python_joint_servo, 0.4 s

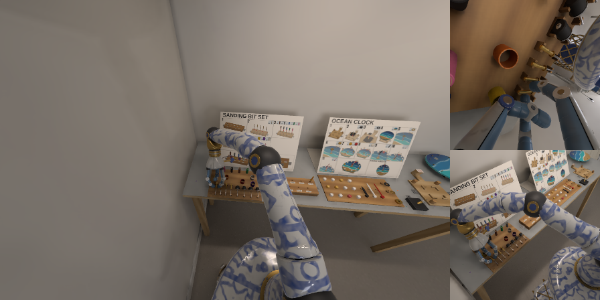R joints -29 66 33 57 -14 96 -137, 372 363 873, -53 -25 -81, -81 -14 57, 25, tips 0 28 102, 14 8 146, -14 9 147. Torso joints 516. Base. Camera 15 180 1541, 64 25 -72, 36 -93 0
arm.servo_j([-0.503, 1.154, 0.581, 0.994, -0.249, 1.670, -2.389])
arm.gripper.move(0.025)
arm.move_thumb(0.000, 0.028, 0.102)
arm.move_index(0.014, 0.008, 0.146)
arm.move_middle(-0.014, 0.009, 0.147)
torso.move(0.516)
base.move(0.000, 0.000, 0.000)

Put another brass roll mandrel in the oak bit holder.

arm.gripper.move(0.020)
arm.move_index(0.011, 0.006, 0.146)
arm.move_middle(-0.010, 0.007, 0.147)
